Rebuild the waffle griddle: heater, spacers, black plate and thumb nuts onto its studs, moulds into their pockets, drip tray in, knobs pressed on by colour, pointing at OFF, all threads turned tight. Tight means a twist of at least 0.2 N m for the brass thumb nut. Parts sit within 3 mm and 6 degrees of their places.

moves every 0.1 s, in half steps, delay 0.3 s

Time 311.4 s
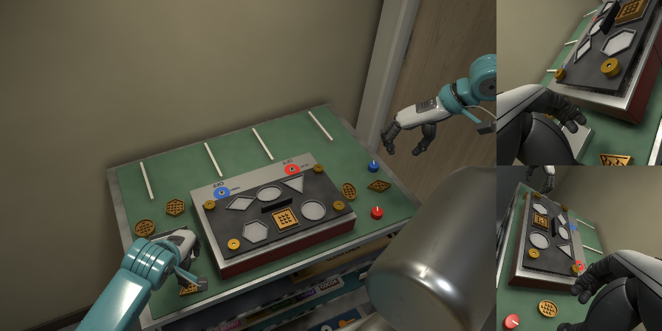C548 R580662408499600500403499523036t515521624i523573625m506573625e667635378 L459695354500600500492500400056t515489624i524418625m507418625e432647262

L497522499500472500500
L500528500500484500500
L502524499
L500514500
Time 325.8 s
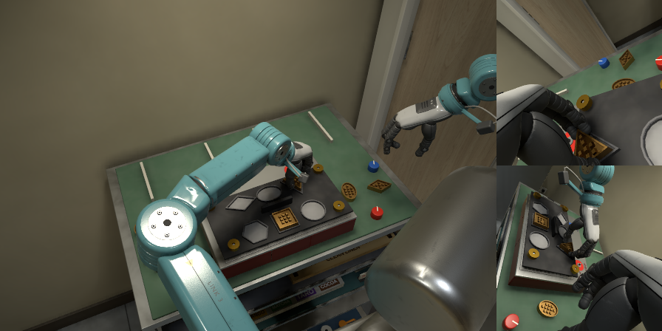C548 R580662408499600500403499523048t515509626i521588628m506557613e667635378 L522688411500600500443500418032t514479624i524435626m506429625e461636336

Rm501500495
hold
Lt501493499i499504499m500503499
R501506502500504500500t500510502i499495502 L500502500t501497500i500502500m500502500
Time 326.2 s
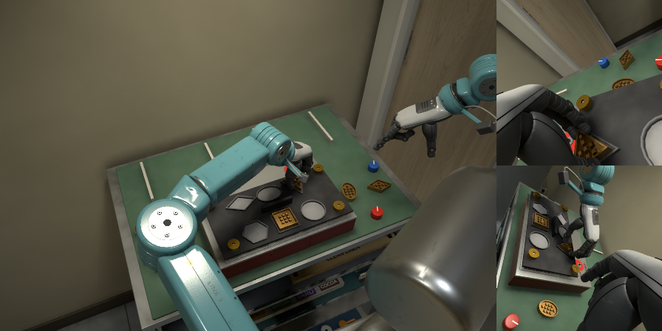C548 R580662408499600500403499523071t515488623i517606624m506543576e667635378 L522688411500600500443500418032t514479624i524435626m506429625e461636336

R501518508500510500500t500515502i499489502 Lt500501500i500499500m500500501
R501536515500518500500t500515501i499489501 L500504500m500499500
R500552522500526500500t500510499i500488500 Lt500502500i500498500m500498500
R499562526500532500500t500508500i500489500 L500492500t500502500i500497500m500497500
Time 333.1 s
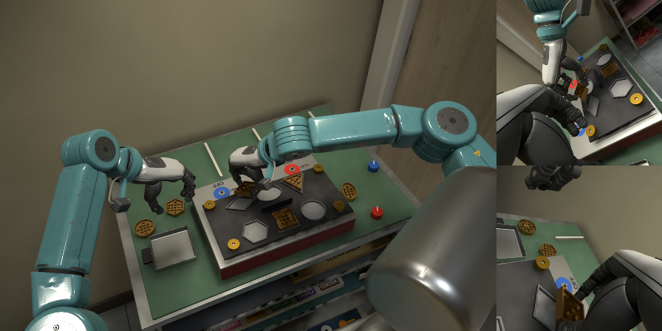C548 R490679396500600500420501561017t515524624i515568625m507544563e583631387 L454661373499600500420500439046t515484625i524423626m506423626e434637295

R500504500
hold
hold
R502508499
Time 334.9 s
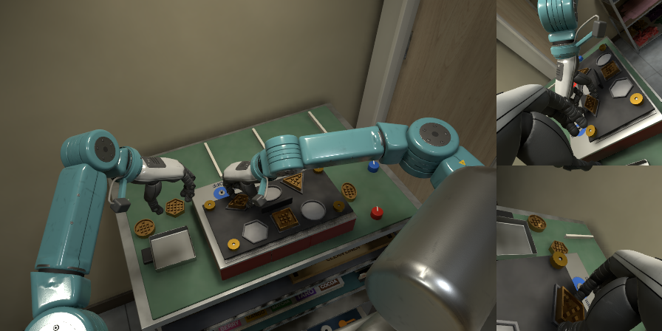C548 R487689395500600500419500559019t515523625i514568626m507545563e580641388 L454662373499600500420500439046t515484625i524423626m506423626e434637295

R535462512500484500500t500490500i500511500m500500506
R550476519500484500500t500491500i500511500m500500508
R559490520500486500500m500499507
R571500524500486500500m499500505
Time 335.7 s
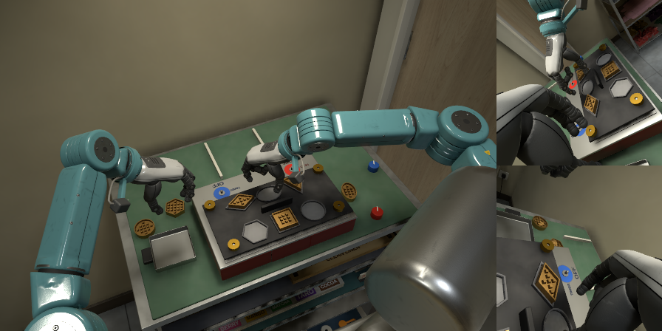C548 R503680401500600500411499545036t515511624i514582626m506543572e595639394 L454662373499600500420500439046t515484625i524423626m506423626e434637295

R603506535499478498500
R602506536499476498500
R602506536499476498500e588516490
R603506535499478498500i501500500e586516484
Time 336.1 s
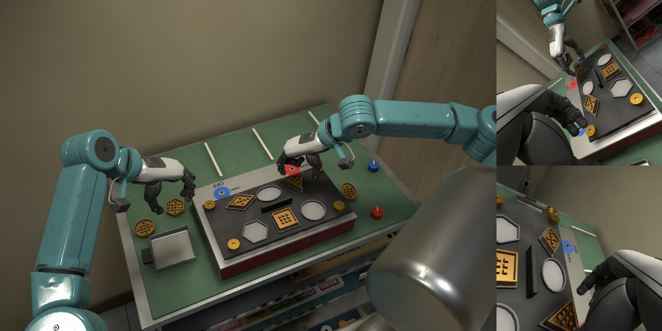C548 R524681408499600501405499530037t515511624i514582626m506543574e617642398 L454662373499600500420500439046t515484625i524423626m506423626e434637295

R600510532499478498500e576520481
R589532530499474498500e561528481
R570556527499472498500e544534485
R542578516500474500500e522538491
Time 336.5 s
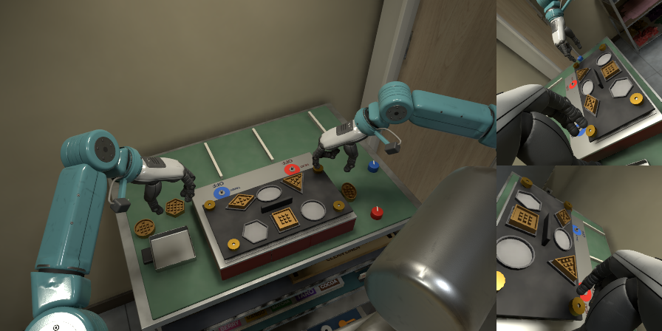C548 R546682416500600501401500514037t515511624i515582626m506543574e636646396 L454662373499600500420500439046t515484625i524423626m506423626e434637295

R517588506500478500500
R503574501500486500500
R500552500
R500526500
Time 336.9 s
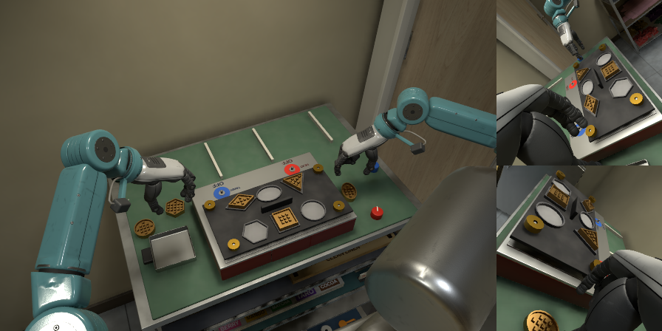C548 R559695420500600500400500495037t515511624i515582626m506543574e646653393 L454662373499600500420500439046t515484625i524423626m506423626e434637295

hold
R500500500
hold
R500502500t500502500i500498500
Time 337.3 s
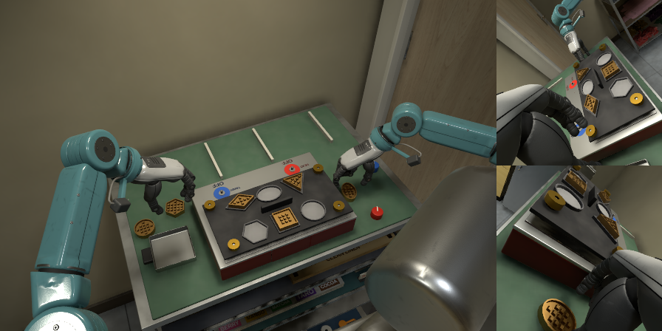C548 R559704420500600500400500491037t515511624i515582626m506543574e646659393 L454662373499600500420500439046t515484625i524423626m506423626e434637295

R500514500t500505500i500495500
R500528500501502497500
R500532500t500504500i500495500
R500528500t500504500i500495500
R502518499t500504500i500495500
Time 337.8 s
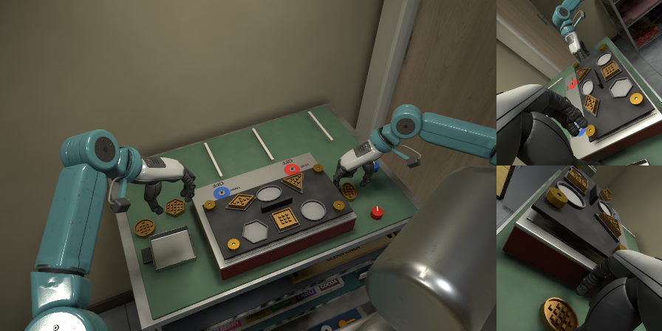C548 R559706420500600500400500491033t515513625i515579626m506543574e646659392 L454662373499600500420500439046t515484625i524423626m506423626e434637295

R500510500t500504500i500494500
R500504500t500504500i500494500
Rt500504500i500494500
Rt500501500i500498500
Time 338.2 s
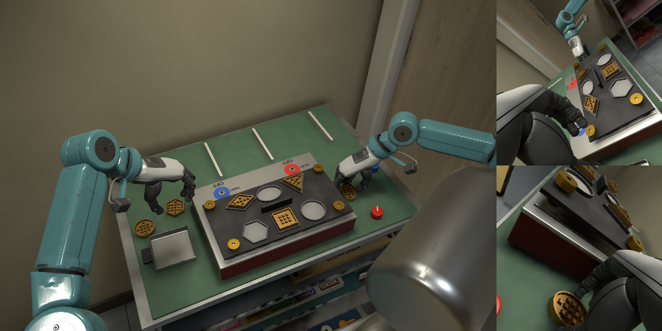C548 R559711420501600501400501492026t515518625i516574626m506543574e646662392 L454662373499600500420500439046t515484625i524423626m506423626e434637295

Rt500505499i500495499m500500499
Rt501509498i501491497m500500497
Rt501511498i501489497
R500496500i501490498m500500497
R500480500t501512498i501489498m500500497
R500460500500502500500m500500497
R500440500500514500500m500500497e507468502
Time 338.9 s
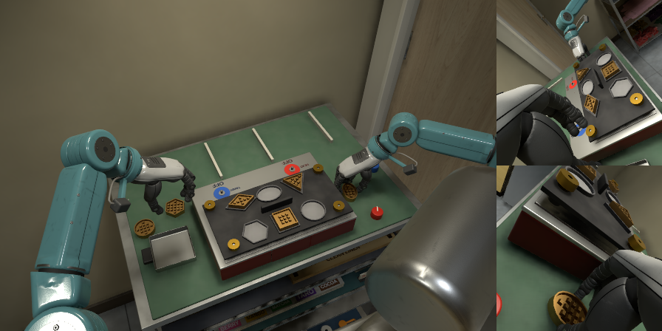C548 R559712420501600501400501492022t515520624i515570625m506543572e646662392 L454662373499600500420500439046t515484625i524423626m506423626e434637295

R500426500500526500500e516460496
R497420499500532500500m500500497e510458498
R493420498499536503500e506460498
R483432496498536501500m500500497
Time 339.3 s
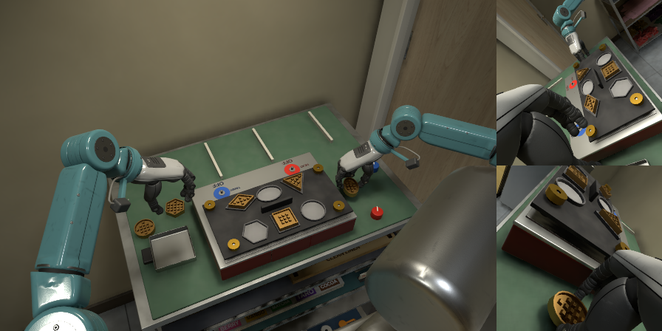C548 R559704420501600500400501496021t515520624i515570625m506543568e646658392 L454662373499600500420500439046t515484625i524423626m506423626e434637295

R469440491500536500500
R450458483500536500500
R435472480500536500500t500511498m500501498
R425482477500536500500
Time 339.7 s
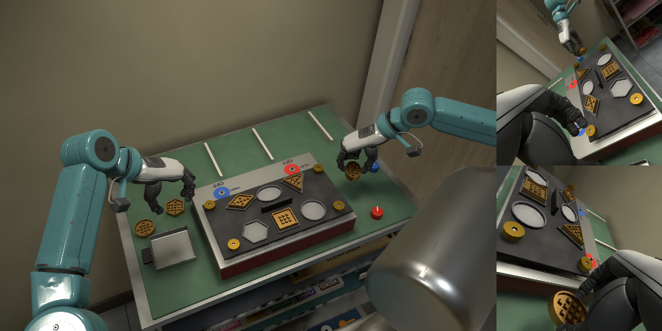C548 R557688420500600500402500521021t515520624i515570625m506543565e648650392 L454661373499600500420500439046t515484625i524423626m506423626e434637295

R420486475501536502500
R417488474501536502500e415468513
R417490474498538501500
R417490474498538501500
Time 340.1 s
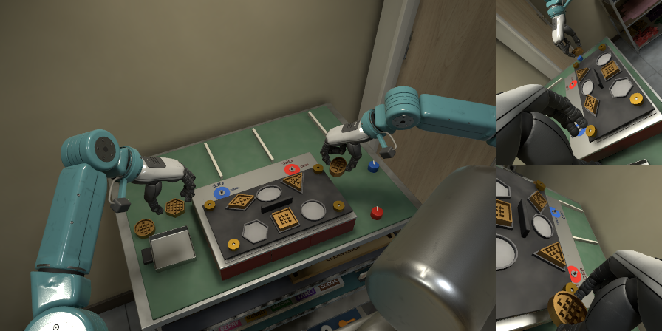C548 R545681416501600500411501546022t515520624i515570625m506544563e637644395 L454662373499600500420500439046t515484625i524423626m506423626e434637295

R417490474501536502500
R422490476501532502500
R429492478500530500500
R437496481500528500500
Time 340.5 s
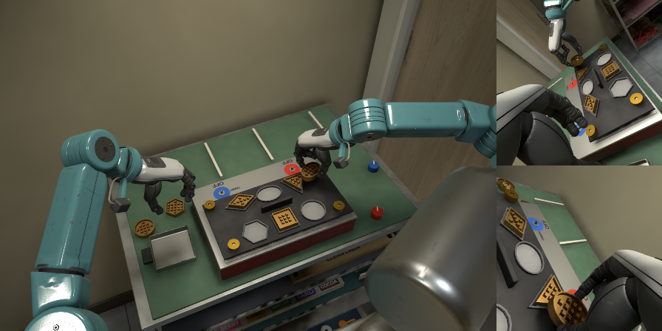C548 R527679410501600499426501568022t515520624i515570625m506544563e618639397 L454662373499600500420500439046t515484625i524423626m506423626e434637295

R443500481501526502500e425484477
R454512486501526502500
R466522489500526500500
R481528495500520500500
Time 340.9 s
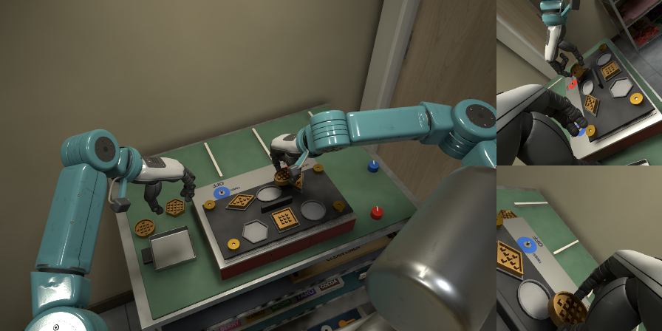C548 R512677405500600499444501583022t515520624i515570625m506544563e599636394 L454662373499600500420500439046t515484625i524423626m506423626e434637295

R493528498500512500500 L500500500
R500518500
hold
hold
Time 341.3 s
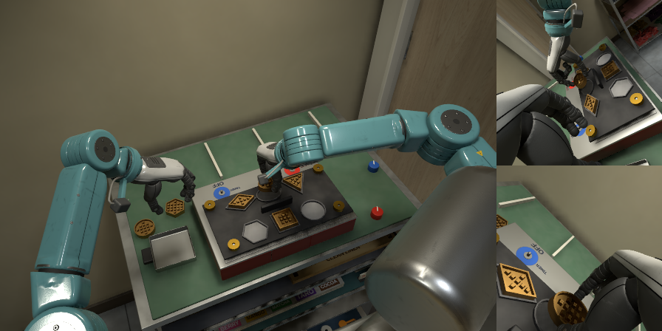C548 R504681403500600499459501591022t515520624i515570625m506544563e588636391 L454662373499600500420500439046t515484625i524423626m506423626e434637295

hold
R502510499503502501500
R501518497
R501522497
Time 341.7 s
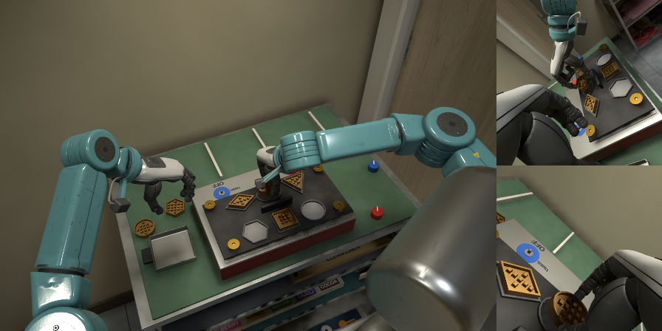C548 R504684403500600499461501592022t515520624i515570625m506544563e587637391 L454662373499600500420500439046t515484625i524423626m506423626e434637295

R500520500
R500512500
R500504500
hold
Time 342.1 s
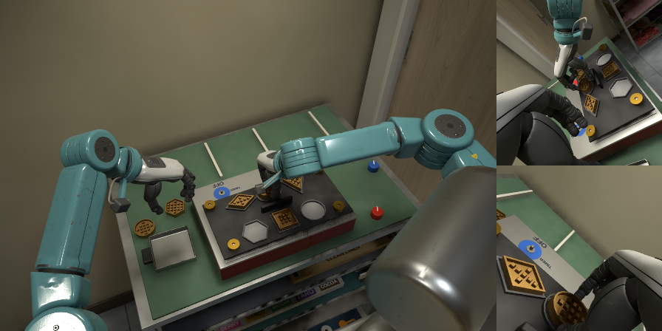C548 R504687403499600500462499592022t515520624i515570625m506544563e587638391 L454662373499600500420500439046t515484625i524423626m506423626e434637295

hold
Li500499500m500501499
Lt500506501i498492501m499510495
Lt500517501i495482501m499525479
Lt500525499i495478499m500531460
Lt500523498i494480497m500521461
Li495488497m501510473
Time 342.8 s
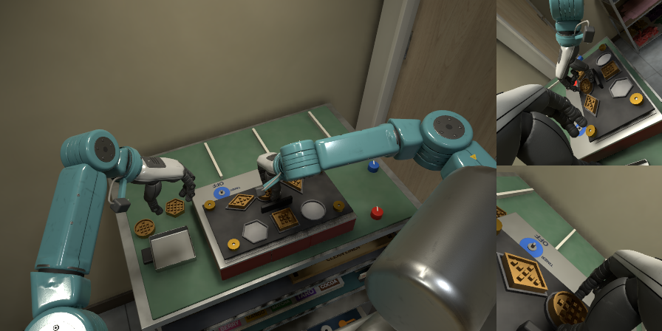C548 R504688403499600500462499592022t515520624i515570625m506544563e587639391 L454662373499600500420500439048t515486625i523418626m506429623e434637295

Li497494498m501502486
Lm501501492
hold
R500502500t501506499i501495499 L500496500499496498500t500492501i500503501
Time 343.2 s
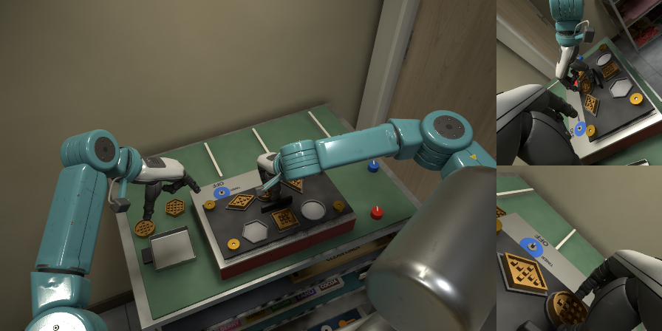C548 R504688403499600500462499592022t515520624i515570625m506544563e587639391 L454662373499600500420500439071t515512623i516395624m506456580e434637295

Rt499500500i500499500 L498490501499490498500t500487502i500508501
R500504500t500499500i500501500 L493490505500484500500t500485501i499512500
Rt500498500i500502500 L485496510500476500500t500494500
R500490500t500498500i500502500 L478510515500474500500t500496500
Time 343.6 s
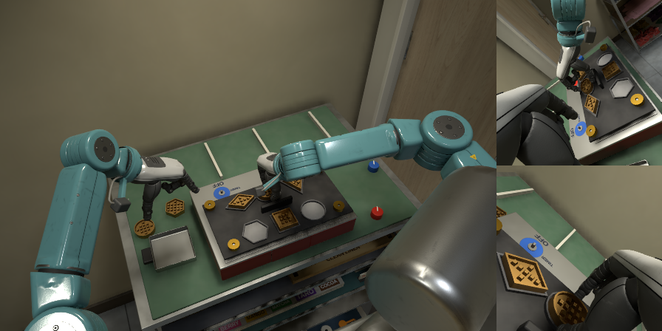C548 R504689403499600500462499592022t515520624i515570625m506544563e587639391 L454661373500600500422500438065t515508624i515399625m507456574e434637295

R500472500t500497500i500503500 L474522516500476500500t500493500i500499500
R504460500500492500500t500496500i500505500m500499504 L472530517500478500500t500498500i501500500
R509458501500480500500t501498500m500498507 L472534517500480500500t500499500
R522460507500470500500t501500500m500498507 L471540520501478502500
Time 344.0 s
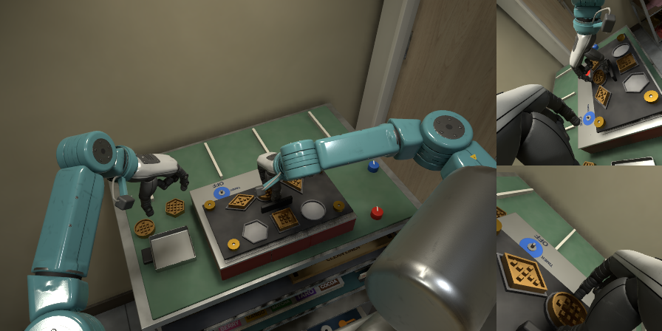C548 R504687403499600500462499592026t515518624i515572626m506544563e587639391 L451661375500600500433500426049t515498624i515410625m507457574e434637293

R540462510499464498500m500500506e562482517 L464550524501472502500
R554464513500464500500m500501505 L458558529500466500500
R561468515500466500500m500501504 L454562530502464499500
R564474516500466500500 L454564530502464499500e499512503
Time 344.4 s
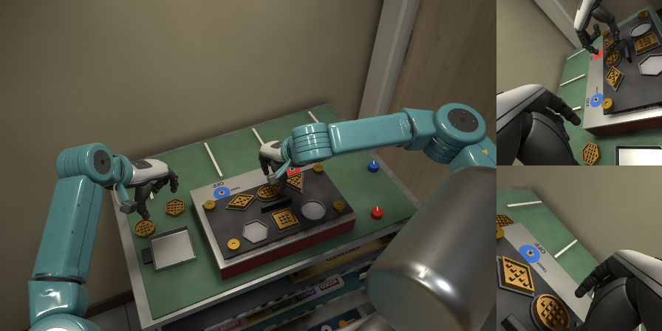C548 R507680403499600500451499587029t515516624i515577626m506542569e592636392 L445668379500600500444500417047t515495624i516411625m507457574e433639293

R564474516499464498500 L453562529500464500500
R564474516499464498500 L456564530501464502500
R564474516499464498500 L456572530501464502500
R564474516500464500500 L461570526500464500500
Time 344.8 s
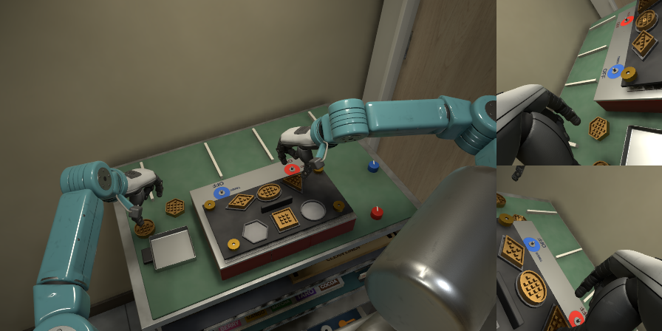C548 R521672407500600501428499569029t515516624i515577626m506543574e609635396 L435683386501600500469500405047t515495624i516411625m507457574e433643293

R564474516498464501500 L472560517500466500500
R564474516499462498500 L486550509501474502500
R564474516499462498500e550506491 L495542504503486501500
R561476515499464498500e545500489 L500530500
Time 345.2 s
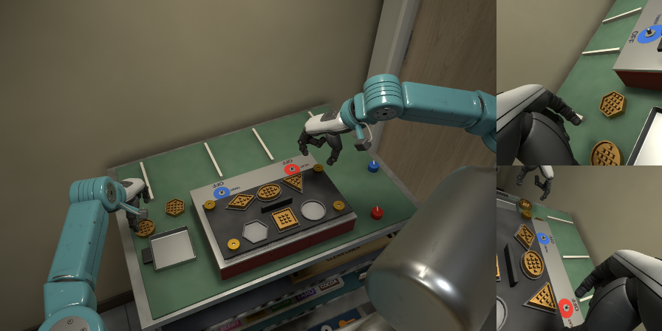C548 R534667410500600501412499548029t515516624i515577626m506543574e625637397 L426697391501600499495499400047t515495624i516411625m507457574e433646297

R559476514500468500500e538506492 L500512500
R556480513500470500500e529508493 L500502500e500494500
R554486513499470498500 Le500494500
R547492512499470498500 L500496500500500500500
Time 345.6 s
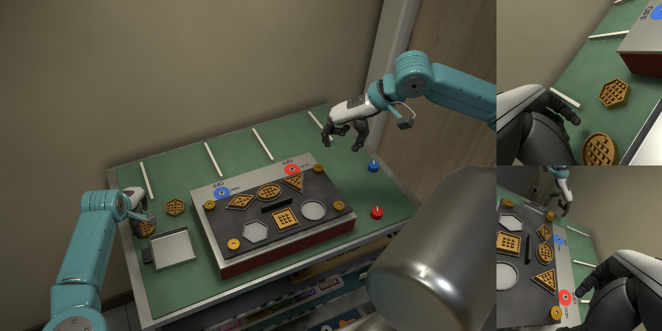C548 R547661413500600500403500523029t515516624i515577626m506543574e636638395 L425704392500600500505500400047t515495624i516411625m507457574e433649297

R538506509499468498500
R524514508500472500500
R512516504500480500500
R503512501499488498500 L500500500
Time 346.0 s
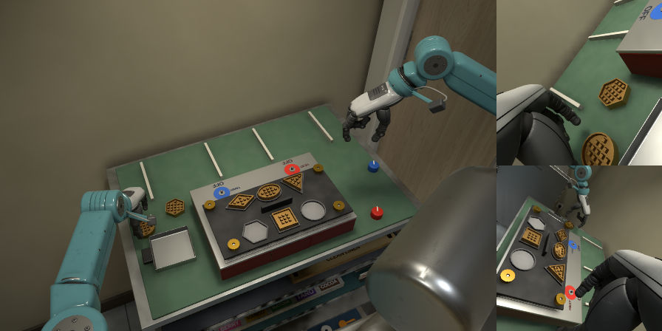C548 R558659416500600500400500501029t515516624i515577626m506543574e641640394 L425704392500600500505500400047t515495624i516411625m507457574e433648297

hold
hold
hold
hold
